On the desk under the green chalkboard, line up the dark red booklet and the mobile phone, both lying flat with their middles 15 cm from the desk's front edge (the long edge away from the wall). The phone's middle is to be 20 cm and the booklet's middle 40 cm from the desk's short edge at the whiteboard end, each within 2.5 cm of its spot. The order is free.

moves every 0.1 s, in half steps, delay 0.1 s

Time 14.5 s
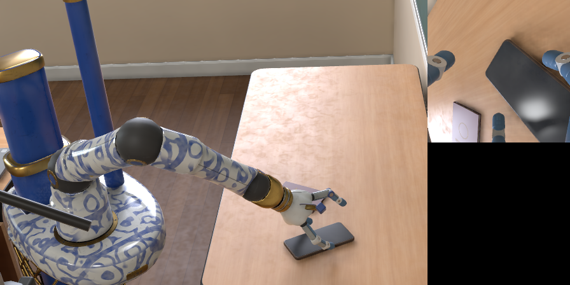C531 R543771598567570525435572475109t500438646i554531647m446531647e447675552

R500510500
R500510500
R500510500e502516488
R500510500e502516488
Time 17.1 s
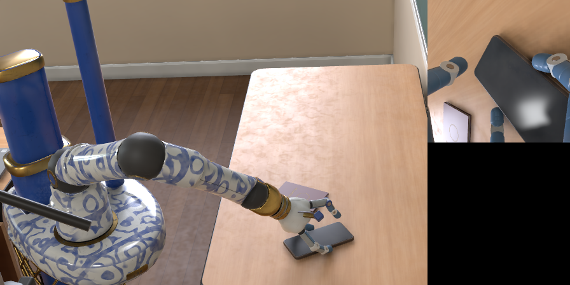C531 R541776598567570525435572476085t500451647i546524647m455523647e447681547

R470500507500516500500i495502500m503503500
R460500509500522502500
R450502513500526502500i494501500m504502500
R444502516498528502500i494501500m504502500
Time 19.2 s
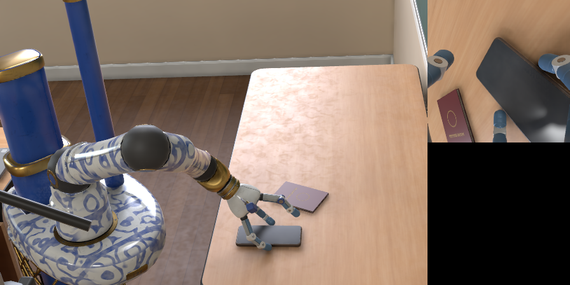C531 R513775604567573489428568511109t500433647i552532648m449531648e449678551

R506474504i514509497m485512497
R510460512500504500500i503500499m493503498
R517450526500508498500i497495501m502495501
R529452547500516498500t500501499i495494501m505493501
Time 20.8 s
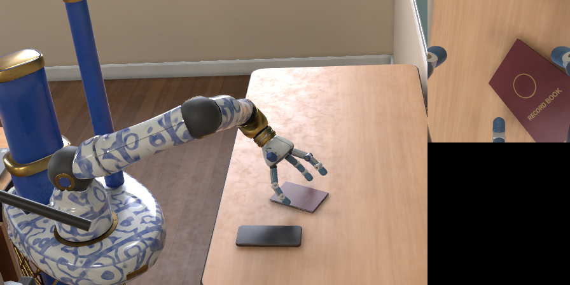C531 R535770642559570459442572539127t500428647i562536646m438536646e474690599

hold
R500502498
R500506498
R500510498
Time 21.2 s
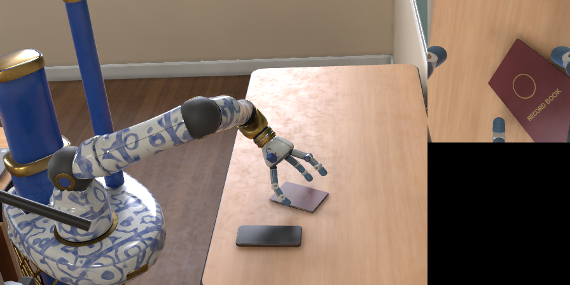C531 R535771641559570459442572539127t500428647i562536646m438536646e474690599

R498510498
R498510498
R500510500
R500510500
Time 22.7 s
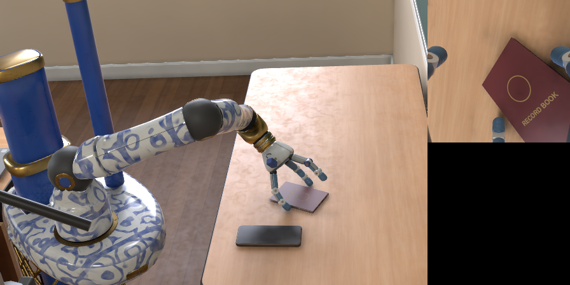C531 R535774641559570460442572540126t500429647i561535646m438535647e475692599

R496506504t500504501i494497501m506496501
R496506504t500503501i495497501m505497501
R496506502
Rt500503500i495499500m505499500
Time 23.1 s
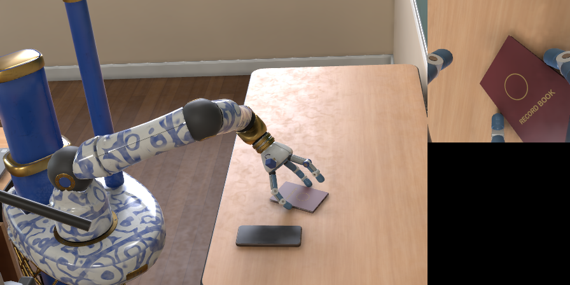C531 R534775642559570460443572540111t500436647i555530647m445530647e475692600

R498504500t500503500i495499500m505500500
Rt500503500i495499500m505500500
Rt500504500i494499500m506500500
Rm506500500
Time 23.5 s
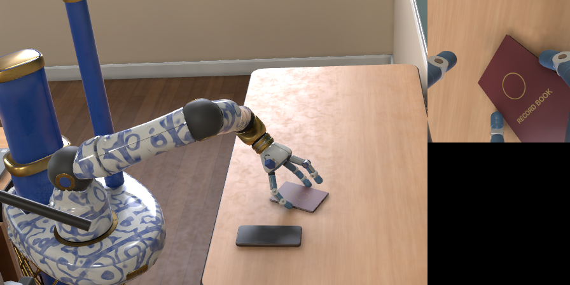C531 R534775642559570460443572540104t500440647i553528647m447528647e475692600

Rt500499499i500503499m501503499
R496500502500496500500m500504499
R490500506500492500500i500504499
R484500510500486500500t500499500m501505500
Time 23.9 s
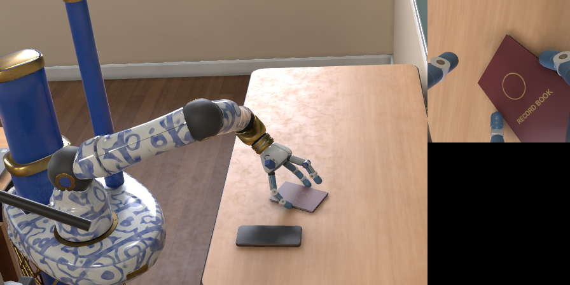C531 R534775642560570460442572539104t500441647i553528646m447528646e475692600

R480502515500480502500i499504500
R475502519500476502500m502504500
R469502523500474502500m502505500e496490484
R467502525500470502500i498503501e496490482
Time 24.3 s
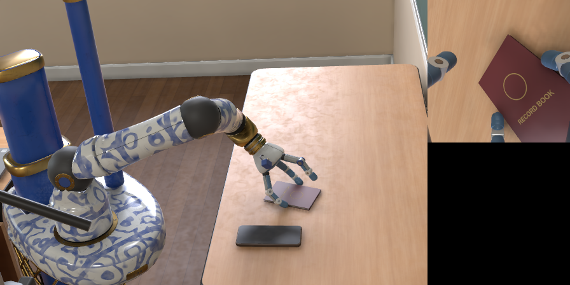C531 R530775645564570469437572531106t500439647i554530646m447529646e474689598

R469502525500470502500e494488482
R473502523502474502500i497503501
R476504517502480502500m501505500
R482504512500484502500m501505500
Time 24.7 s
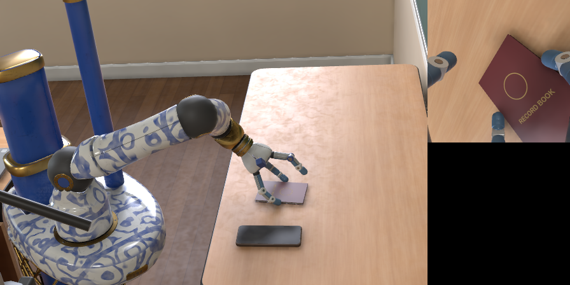C531 R523775651569570483432571517106t500439647i554530647m448529646e473687594

R486504510500488502500i496504500
Rm500506500
hold
hold
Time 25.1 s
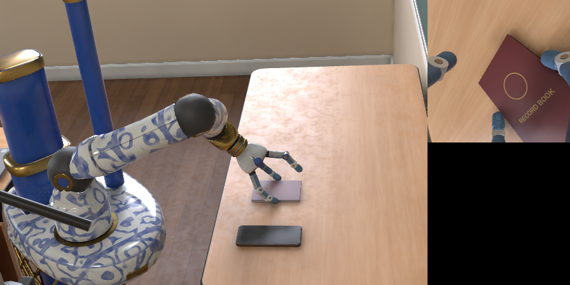C531 R521775653570571488430571511105t500439647i554530647m448529646e472685593

R500502502t500497500i498506500m497508500
R502500502t500491500i504509500m491512500
R504498500t500485500i511513500m484515499
R504494500t500489500i513513499m482516497
R502486500t500494500i514511498m483514496
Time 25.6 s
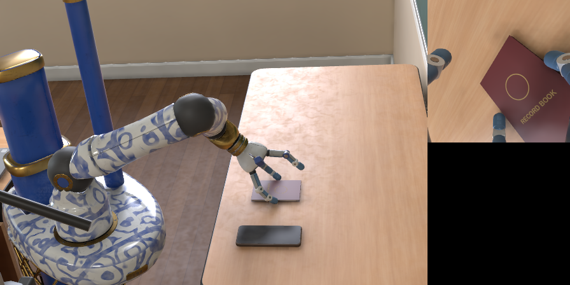C531 R521774653570571489430570511113t500434647i555533647m446532647e472685593

R500474500t500498500i510509497m488511495
R494454502i504501499m496503498e486472492
R484436502i498495501m504494502e480462489
R472424505i496493501m507491503e472450489
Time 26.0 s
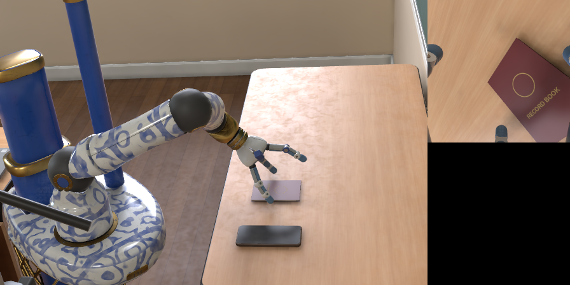C531 R521768653569571489430570511142t500424647i570545646m427547644e470680592

R464416507e464442493
R458422507e462446495
R456434507e466454497
R462446507m501499500e472464499
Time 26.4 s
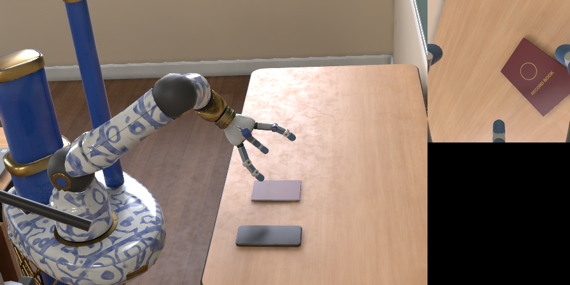C531 R513751654570571489430570511137t500424647i566538647m433539647e462669590

R470462505
R484482502
hold
R500500500
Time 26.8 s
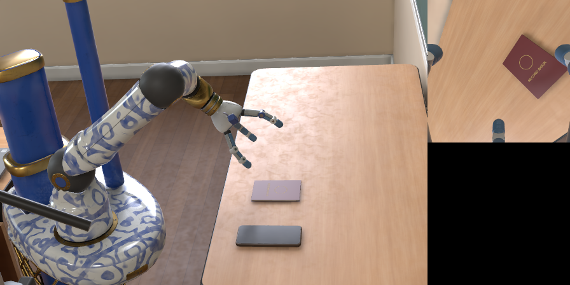C531 R507743655570571489430571511136t500424647i566538647m434538647e458663589

hold
hold
hold
hold
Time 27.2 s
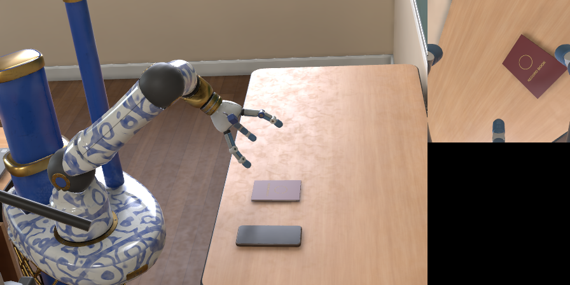C531 R507743655569571489430570511136t500424647i566538647m435538647e458663590

hold
hold
hold
hold
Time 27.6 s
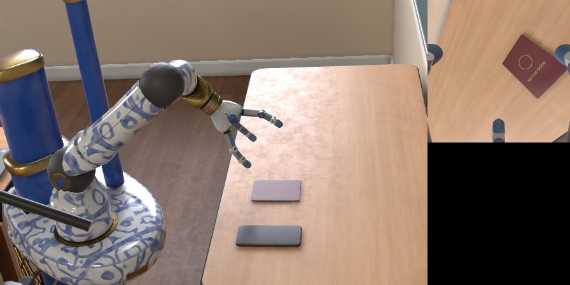C531 R507743655569571489430570511136t500424647i566538647m435538647e458663590

done
